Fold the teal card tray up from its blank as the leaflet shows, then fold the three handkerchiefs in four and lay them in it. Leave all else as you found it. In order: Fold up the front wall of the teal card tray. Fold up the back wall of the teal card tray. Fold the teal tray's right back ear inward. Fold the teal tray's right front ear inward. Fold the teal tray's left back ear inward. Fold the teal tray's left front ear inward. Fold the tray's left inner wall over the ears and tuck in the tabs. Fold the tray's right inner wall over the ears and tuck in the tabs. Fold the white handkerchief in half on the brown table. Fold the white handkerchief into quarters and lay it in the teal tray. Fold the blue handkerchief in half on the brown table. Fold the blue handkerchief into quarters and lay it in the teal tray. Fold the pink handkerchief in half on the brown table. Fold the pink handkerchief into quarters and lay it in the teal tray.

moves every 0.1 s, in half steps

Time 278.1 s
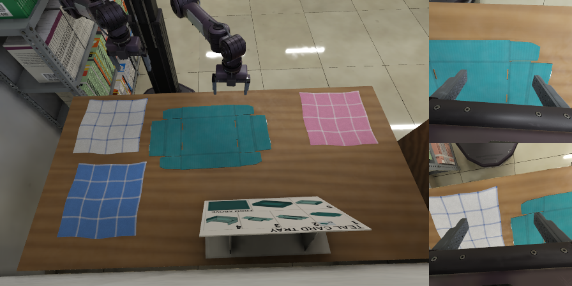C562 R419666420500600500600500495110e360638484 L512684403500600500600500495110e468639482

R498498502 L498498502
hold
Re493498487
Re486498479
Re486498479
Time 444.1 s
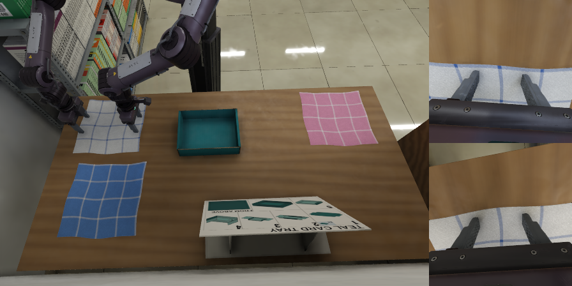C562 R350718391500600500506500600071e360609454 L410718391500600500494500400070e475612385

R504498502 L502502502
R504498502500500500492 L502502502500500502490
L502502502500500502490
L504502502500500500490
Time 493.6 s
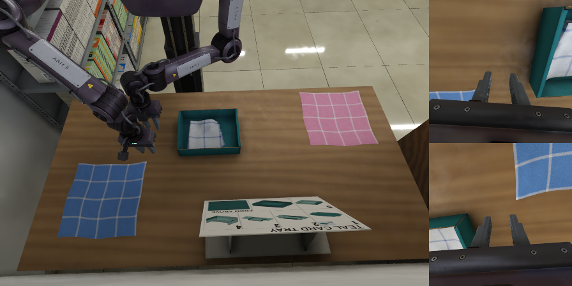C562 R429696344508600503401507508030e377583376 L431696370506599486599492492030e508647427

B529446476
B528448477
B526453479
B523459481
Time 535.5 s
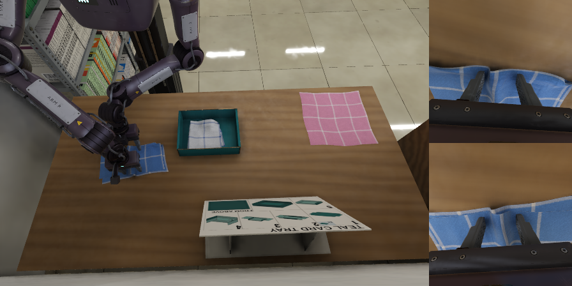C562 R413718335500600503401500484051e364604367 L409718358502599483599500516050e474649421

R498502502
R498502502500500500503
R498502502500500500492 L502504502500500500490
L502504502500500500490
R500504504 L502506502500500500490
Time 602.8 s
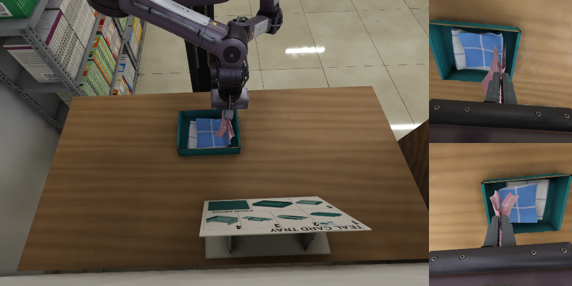C562 R508668362500600504400500498003e443570382 L508669385500598483600500502003e552649466

hold
hold
hold
hold
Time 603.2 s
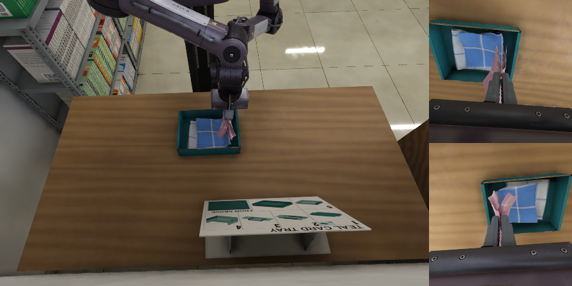C562 R508668362500600504400500498003e443570382 L508669385500598483600500502003e552649466

R498508502 L498508502
R498518502 L496520502
R498528502500502500500 L496530502
R498536500 L498536502500502500500
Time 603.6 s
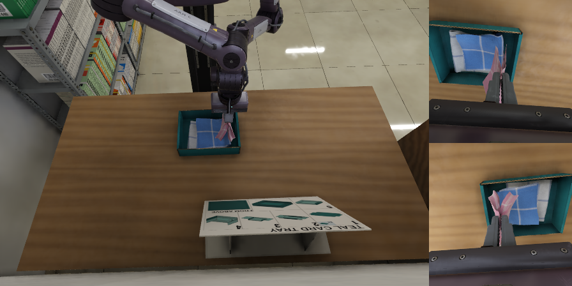C562 R508673362500600504400500499003e444573382 L508674385500599483600500502003e552649467

R498538502 L498538502
R498538502 L500538502
R500540502 L500538502
R500538502 L498538502
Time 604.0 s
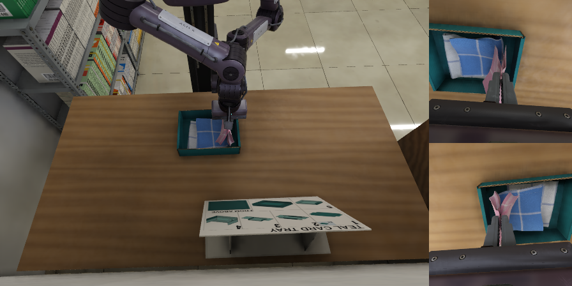C562 R508683362500600504400500499003e446578383 L508683385500599483600500501003e553648470

R494534503498500498500 L492534503
R486528501500500496500 L484528502500500498500
R474518500499500494500 L474518500499500494500
R464510501499500492500 L464508499499500492500
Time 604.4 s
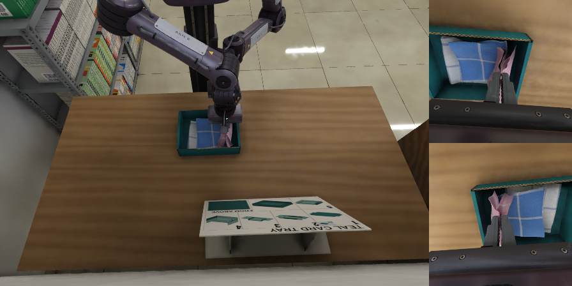C562 R505688362503600503400503499003e443582382 L504688385503598483600497501003e555648468

R458506502501500492500 L460506502499500492500
R458506502501500492500 L460504502499500492500
R462506502499500492500 L462506502499500492500
R462508502499502494500 L464508501501500494500
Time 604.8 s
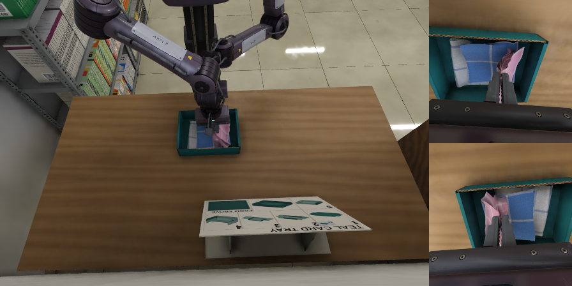C562 R496690362509600503400509499003e431582381 L496690385510598482600491501003e556648457

R464510501501500494500 L464510501501500494500
R464512501501500492500 L464512501499502494500
R466516501499500492500 L466516501499502494500
R466520503499500492500 L466518501499500494500
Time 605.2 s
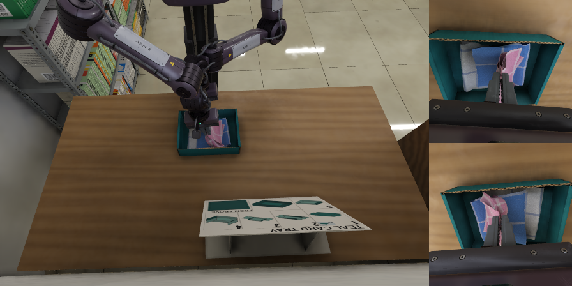C562 R489693362514599504401514499003e421583381 L489693385514598483599486501003e552648450

R468522503499500494500e474506502 L468520503499500494500
R470524501499500494500 L472524503501500494500
R474524500 L474526502502500496500
R476528502500500496500 L476528500500500496500
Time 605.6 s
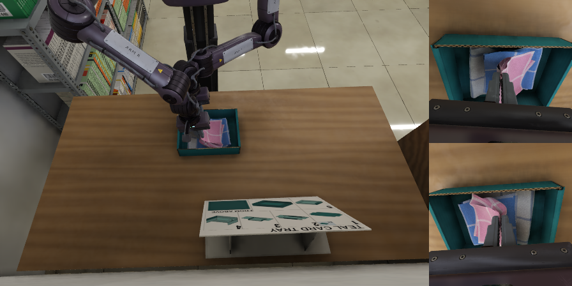C562 R482699362518598504402518499003e414585382 L482699385519597483598481501003e547647445

R480530500500500496500 L480530502
R482532502500500496500 L482532502500500498500
R486532501 L486530501500500498500
R490528501500500498500 L490528503
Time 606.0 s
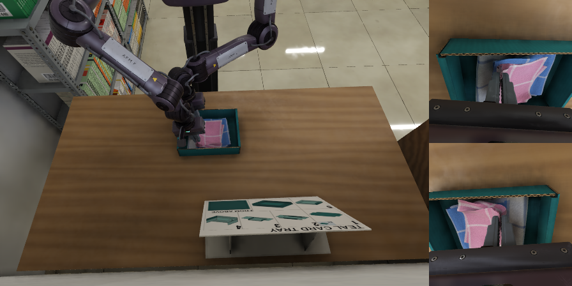C562 R478706362520598503402520499003e412589383 L478706384521596483598479501003e543647443

R494522503 L496522502
R498514502 L498516502
R500508504
hold
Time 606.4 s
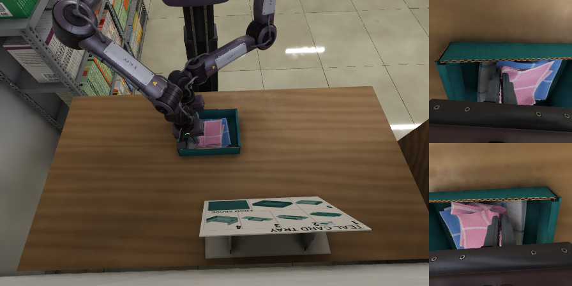C562 R477710362521598504402521499003e412592384 L477709385520596483598480501003e542647443

hold
L502500502
hold
L500500502500500498500
R502498502
L500498502
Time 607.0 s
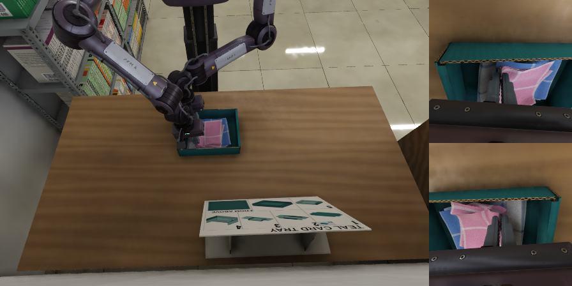C562 R477710362521598504402521499003e412592384 L477710385521596483598479501003e541647442

R502498502
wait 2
R498496502500500500510 L500498502500500500510
R496496502500500500517 L498496502500500500517
R496496500 L494496503
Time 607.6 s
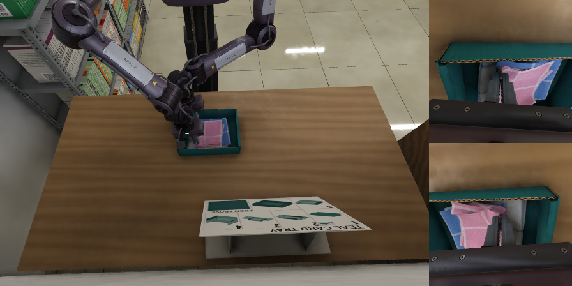C562 R477709362521598504402521499003e411591384 L477709385521596483598479501003e541647442

R494496501 L492496501500500500518
R490496503 L490496501
R486494503 L488494501
R482492502 L484492502
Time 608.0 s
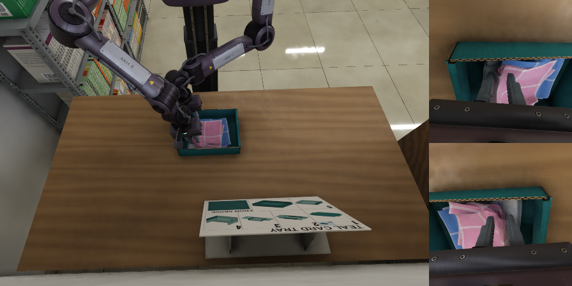C562 R475708362521598504402521499020e409591384 L474709385521596483598479501021e539647441

R478490502 L480490502
R480486502500500504500 L478484502498500504500
R482478502499500508504 L482478500499500508503
R488466501499500512500 L486468501499500512500
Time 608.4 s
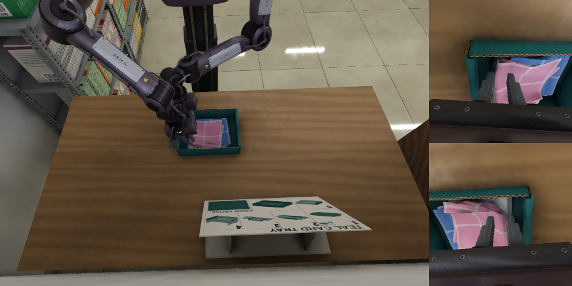C562 R470705362518598503402518499020e406588384 L470706384518597483598481501021e537647441

R494456503499500514510 L494456503500500516509
R504444502500500516500 L504446502500500516500
R508442503500500516500e529460489 L508444503499500514500
R506462501501500510500 L506464503501500510500
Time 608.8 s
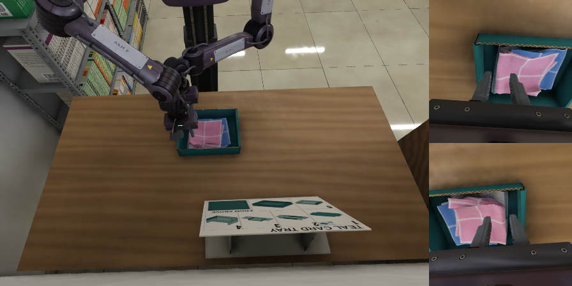C562 R470694362507600503400507499030e410580382 L469695385507598483600493501030e540648446

L504488502
L500498500
hold
hold
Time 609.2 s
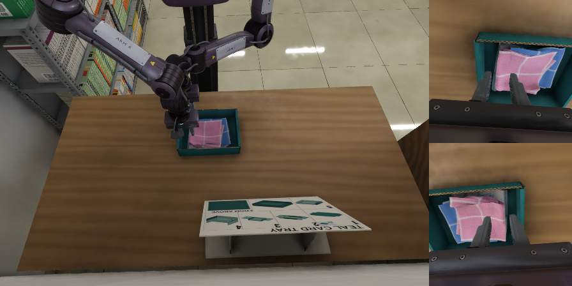C562 R470693362506600504400506499030e411579382 L470693384505598483600495501030e540648447

R502498504
L502498504
R504498504 L505498506
R502498504
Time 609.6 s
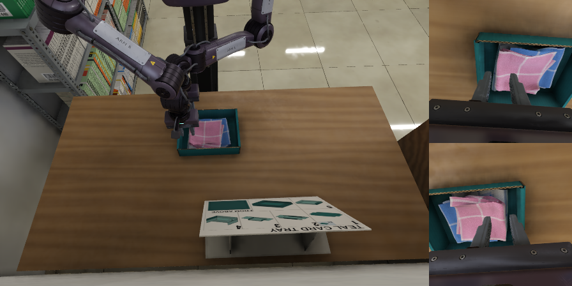C562 R470693362506600504400506499030e411579382 L470693385505598483600495501030e540648447

hold
L500500502
hold
R494494503500500500503 L510494503498500500503
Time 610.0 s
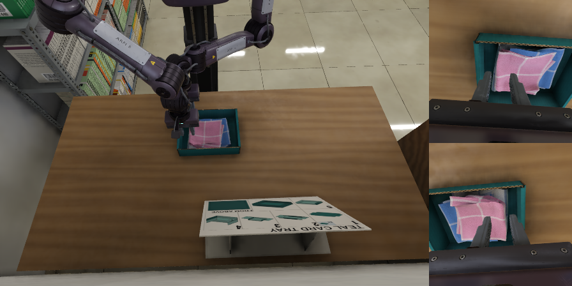C562 R470693362506600504400506499030e411579382 L470693385505598483600495501030e540648447

R482488504 L531488507
R468480505498500500507 L553484513500500500510
R456476504 L572480515
R448478507500500502516 L584482516498498500520
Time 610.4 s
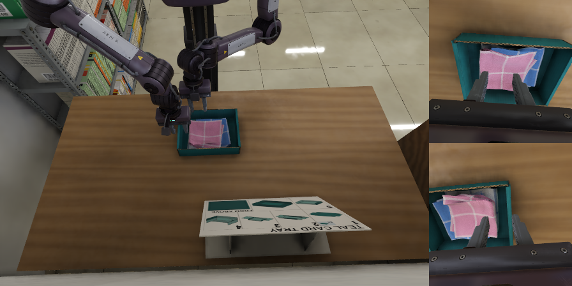C562 R462689363506600503400506499044e404576384 L483689387505598482600495501047e548649452

R446482507500502502500 L588486516498498502500
R447488511500502502510 L586488516498496502510
R447490515498502502500 L586488516496496502500
R446492519498504502510 L586490516496496502509
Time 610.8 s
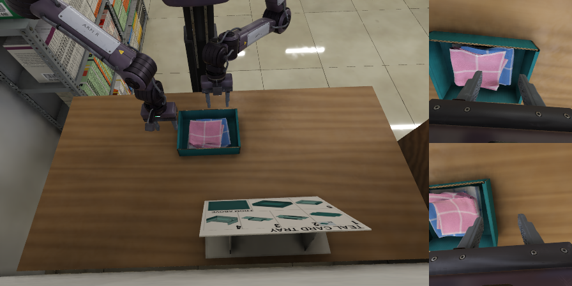C562 R452686365504600502400504500057e394573388 L500687389503598481600497503060e559648465

R446492521e446510529 L586492516496496502500
R446492525498502502510e445518533 L586492516496496502510
R447492531498502504500 L586492514496496502500
R449494535500502502510 L586492514496496502510
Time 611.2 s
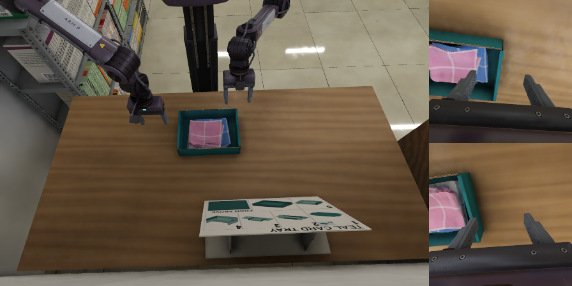C562 R440685370503600501400503502077e382574395 L519685392501598478600500506079e561644483

R449494537500504502500e451506539 L588494514496496502500
R448496541498504502510e448510545 L587494512496496502509
R448496543498502502500e452508547 L587494512496496502500e448498525
R461496534 L567498512e401492519
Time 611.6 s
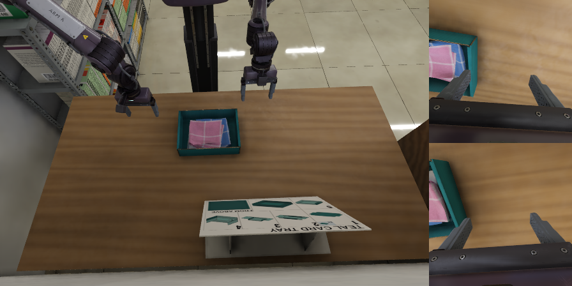C562 R427684380501600500400501505097e371575406 L539683395500597475600502509098e546642497

R483498516500502502500 L541500508e423492513
R498500504 Le476496504
Le516502497
R502498504500500500509 L506500501500500500508e517504492
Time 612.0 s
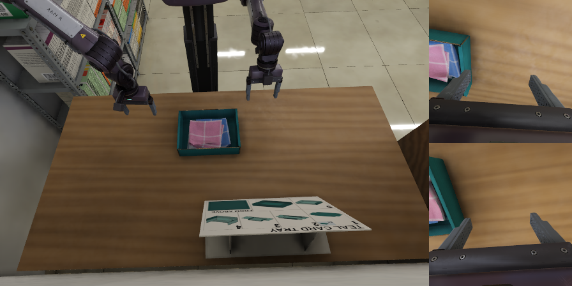C562 R426684381501600501400501505097e369575408 L543684395500597475600502509098e537641499

R486498517 L529500505498498502500e471504491
R469498531498500502500 L551498509
R474498527 L539498510498498502500
R491498513 Le491504489
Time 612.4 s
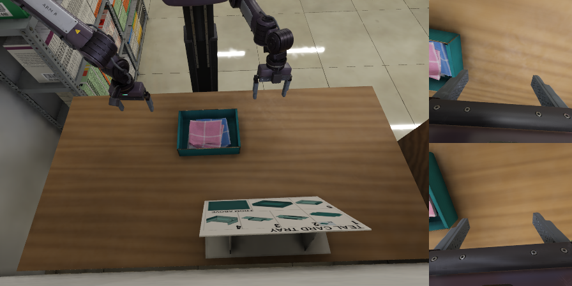C562 R421684385500600500400500505106e365575413 L550684397498597474599504510106e526641496

L504500500e529508493
Le533508493
Le528508493
R500498504500502500504 L504500504500500500504e523506492
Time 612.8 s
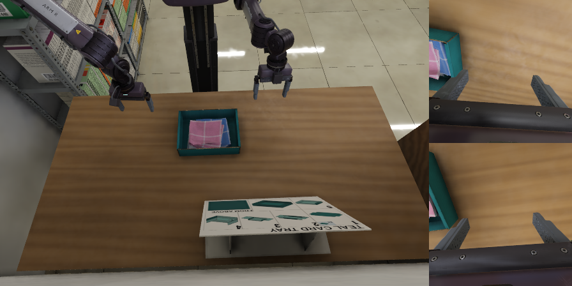C562 R421684385500600500400500505106e365575413 L551684396499597474599504510106e531643495

R491498513e491508515 L517498506e499504486
R484498518e484514526 L527498506498500500500e476504482
R487500513 L518500504
R497498506
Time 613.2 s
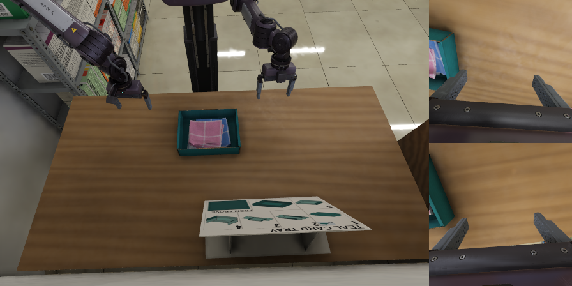C562 R419684388500600500400500506110e362577417 L554684397499596473599504510110e528643492

L504500502
hold
hold
hold
hold
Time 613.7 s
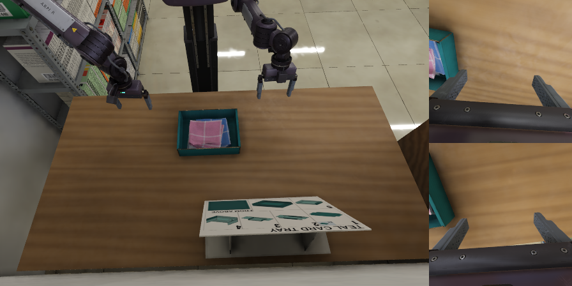C562 R419684388500600500400500506110e362577417 L555684397499596474599504510110e528643492

hold
hold
R500500500
L502500500
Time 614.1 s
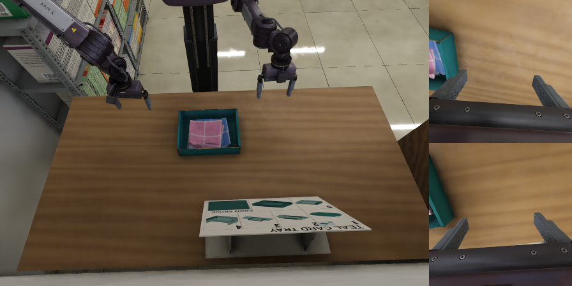C562 R419684387500600500400500506110e362577417 L555684397499596474599504510110e528643492

hold
hold
hold
hold
